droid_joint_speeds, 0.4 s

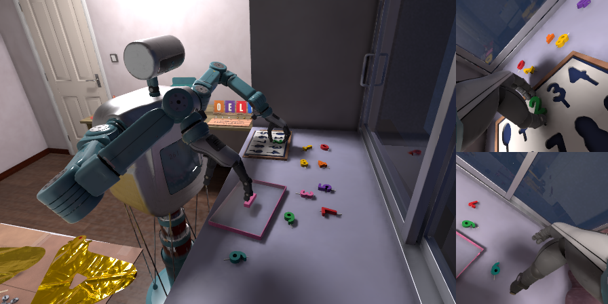R joints 97 52 -62 117 -108 99 -122, 471 -227 245, 0 0 -100, 100 0 0, 96, tips 15 -12 123, 21 106 124, 4 106 125. L joints 67 114 -85 129 55 -38 50, 320 493 30, 0 0 -100, -97 -25 0, 47, tips 15 -15 124, 21 -76 125, 4 -77 125. Torso joints 379. Base. Camera 774 -679 622, -48 75 -46, 86 51 -7

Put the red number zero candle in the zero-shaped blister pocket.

[0.00, -0.01, 0.00, -0.01, 0.00, 0.00, 0.00, 0.00, 0.000, 0.000, 0.000, 0.000, 0.000, 0.000, 0.000, 0.000, 0.000, 0.03, -0.21, 0.36, -0.14, 0.21, -0.43, 0.11, 0.54, 0.000, -0.013, 0.000, 0.000, 0.007, 0.000, 0.000, 0.010, 0.000, 0.000, 0.000, 0.000, 0.000]
